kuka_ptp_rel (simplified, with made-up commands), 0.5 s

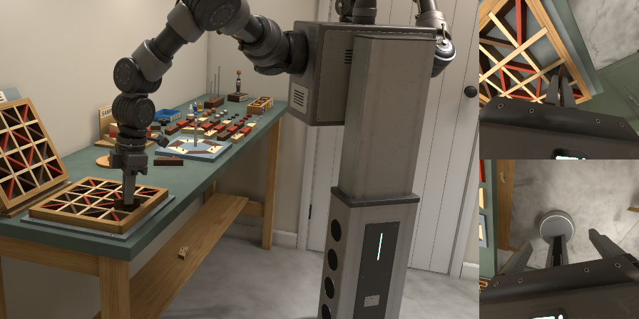R joints 134 21 -99 129 -68 36 -158, 366 -120 303, 0 0 -100, 0 -100 0, 110. L joints 61 145 -118 110 -38 4 155, -122 664 55, -2 8 -100, -98 -21 0, 6. Torso joints 771. Base. Camera -1222 738 505, 91 -28 -30, -28 -96 5

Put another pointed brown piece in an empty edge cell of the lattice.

R: PTP_REL {A1 0.01, A2 -0.06, A3 0.02, A4 -0.03, A5 0.00, A6 0.02, A7 0.03}
L: PTP_REL {A1 0.90, A2 -2.14, A3 -1.20, A4 -3.56, A5 -0.84, A6 4.27, A7 -0.87}
L: GRIP(0.0)
